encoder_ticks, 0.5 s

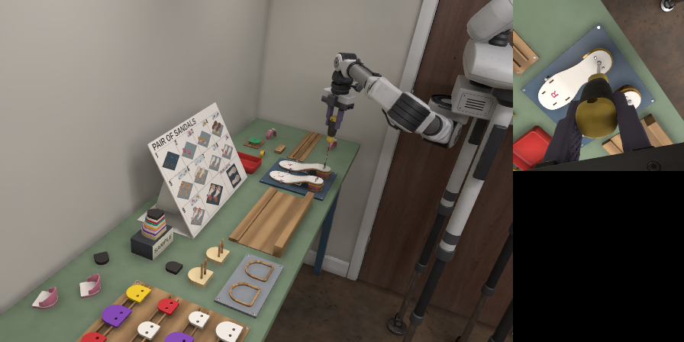R joints -74 109 71 124 -116 -94 62, 602 44 227, 0 0 -100, -90 43 0, 31. Torso joints 600. Base. Camera 373 1486 761, 29 -83 -47, -92 -38 11
1204,3293,2860,3455,724,983,2749,31,600,0,0,2048

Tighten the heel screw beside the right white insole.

1198,3302,2862,3455,717,989,1998,22,599,0,0,2048
